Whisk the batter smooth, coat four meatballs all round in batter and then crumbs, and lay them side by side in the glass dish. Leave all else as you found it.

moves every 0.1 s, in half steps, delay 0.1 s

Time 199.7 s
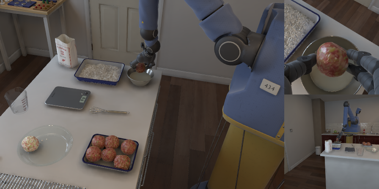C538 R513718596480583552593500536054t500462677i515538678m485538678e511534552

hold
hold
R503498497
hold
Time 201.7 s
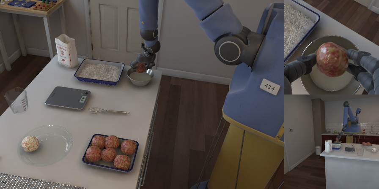C538 R513718596480583552593500536054t500462677i515538678m485538678e511534552

hold
hold
hold
hold
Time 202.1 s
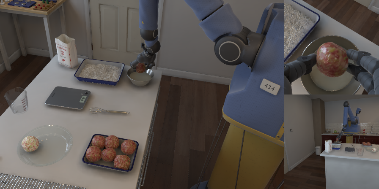C538 R513718596480583552593500536054t500462677i515538678m485538678e511534552

hold
hold
hold
hold
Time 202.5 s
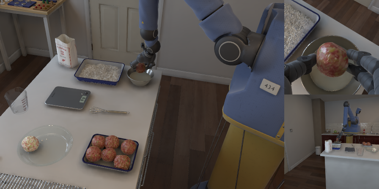C538 R513718596480583552593500536054t500462677i515538678m485538678e511534552

hold
hold
hold
hold
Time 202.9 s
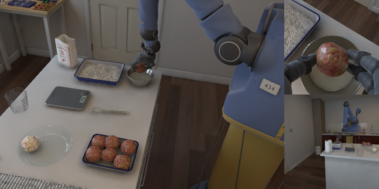C538 R513718596480583552593500536054t500462677i515538678m485538678e511534552

hold
hold
hold
hold
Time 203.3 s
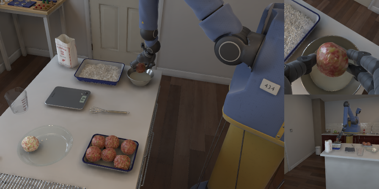C538 R513718596480583552593500536054t500462677i515538678m485538678e511534552

hold
hold
hold
hold
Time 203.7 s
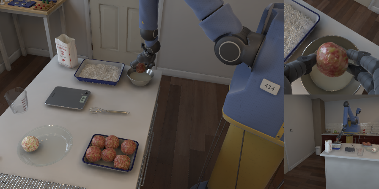C538 R513718596480583552593500536054t500462677i515538678m485538678e511534552

hold
hold
hold
hold
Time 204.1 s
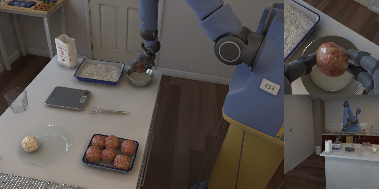C538 R513718596480583552593500536054t500462677i515538678m485538678e511534552

hold
hold
hold
R500506503504500502500
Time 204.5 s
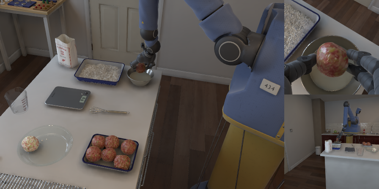C538 R513718596480583552593500536054t500462677i515538678m485538678e511534552

R497518508513500505500
R492536515521500508500
R489548518525500509500
R490556515524500511500
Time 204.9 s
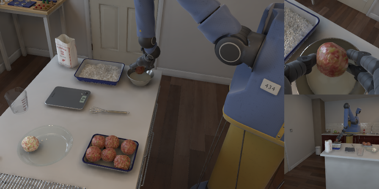C538 R511725599476575562593500536054t500462677i515538678m485538678e498551552

R494558511518500508500
R501548504513500505500
R504532502506500503500
R506512500493500498500
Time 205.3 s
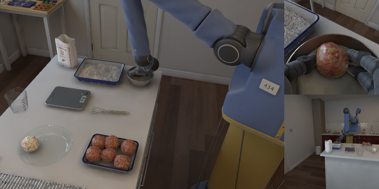C538 R510735601474569568593500536054t500462677i515538678m485538678e489571555

R504496502483500494500
R503488500475500491500
R500486500468500489500
R497484500464500487500
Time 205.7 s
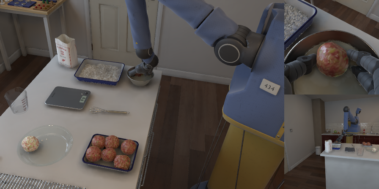C538 R510735601479580556594500535054t500462677i515538678m485538678e495556554

R500484500457498483500
R500488500447498481500e561434525
R497490500440498479500
R500490500439498478500
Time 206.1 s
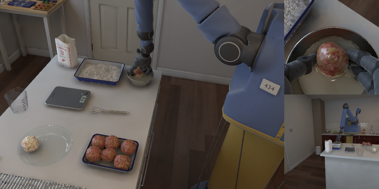C538 R510734600491596525593500535054t500462677i515538678m485538678e507543557

R500492500439498478500
R500496500439500478500
R500498500443498480500
R503498500458498484500
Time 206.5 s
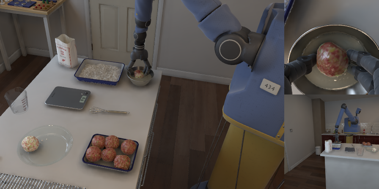C538 R511734599507598483593500536054t500462677i515538678m485538678e512546567

R504498499472498490500
hold
R503494497496500498500
hold
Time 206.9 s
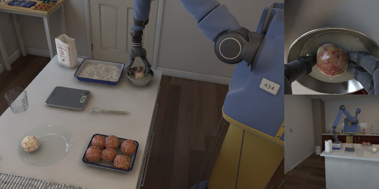C538 R511734599511595471593500536054t500462677i515538678m485538679e512550571

hold
hold
hold
R499498499
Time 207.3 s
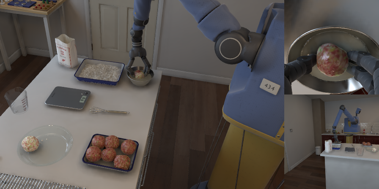C538 R511734599511595471593500536054t500462677i515538678m485538678e512550571

R496500498
hold
hold
hold
